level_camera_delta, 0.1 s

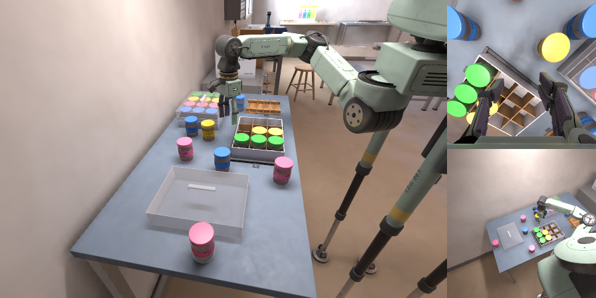R 16 384 758, 1 100 -1, -48 1 88, 66. Base. Camera 506, -1 58 82, 100 1 0

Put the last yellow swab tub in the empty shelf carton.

R451502517500504501500 B500500500
